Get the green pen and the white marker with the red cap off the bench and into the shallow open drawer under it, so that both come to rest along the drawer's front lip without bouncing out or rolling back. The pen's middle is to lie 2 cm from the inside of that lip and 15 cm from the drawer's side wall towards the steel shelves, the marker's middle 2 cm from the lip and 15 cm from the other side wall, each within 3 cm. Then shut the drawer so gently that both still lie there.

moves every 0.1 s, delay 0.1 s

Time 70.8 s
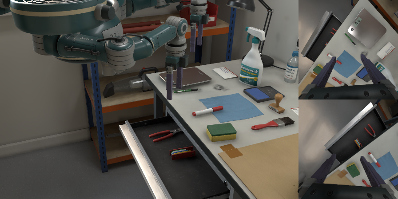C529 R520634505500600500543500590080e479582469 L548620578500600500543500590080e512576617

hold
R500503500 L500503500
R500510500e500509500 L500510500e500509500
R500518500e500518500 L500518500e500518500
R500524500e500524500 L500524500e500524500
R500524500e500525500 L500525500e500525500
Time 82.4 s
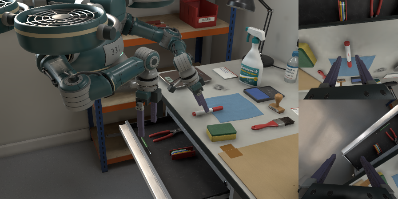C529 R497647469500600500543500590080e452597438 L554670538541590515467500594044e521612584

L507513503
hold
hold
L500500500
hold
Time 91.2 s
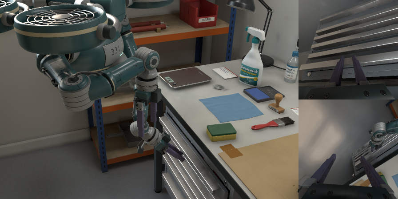C529 R497647469500600500543500590080e452597438 L533717519572568509488501599025e489640556

L510500506
L508500505
L507500503
hold
hold
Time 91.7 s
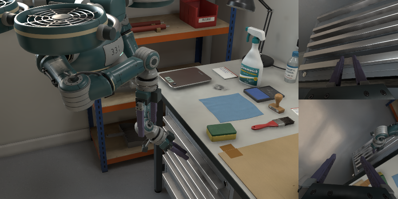C529 R497647469500600500543500590080e452597438 L537717521572568509487500599026e491640557

hold
L498497499
L492494497500500500540
L480491492500500500540
L470488489500500500540
L465485487500500500540e495501495
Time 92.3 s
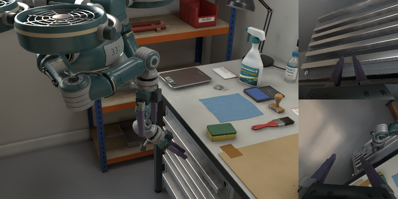C529 R497647469500600500543500590080e452597438 L533715520573568510487500599032e491640558

L467484489500500500539
L475488491
L484493494
L492496497
hold
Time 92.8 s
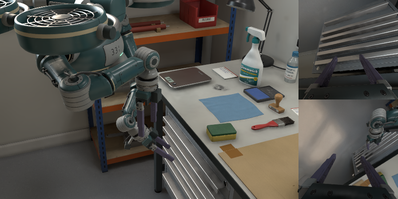C529 R497647469500600500543500590080e452597438 L519708514572568509487500599076e488641556

L500500500
hold
hold
hold
hold
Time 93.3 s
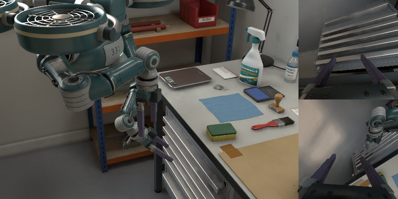C529 R497647469500600500543500590080e452597438 L519708514572568509487500599080e488641556

hold
hold
hold
hold
hold
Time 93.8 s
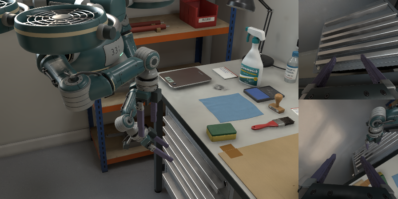C529 R497647469500600500543500590080e452597438 L519708514572568509487500599080e488641556

done
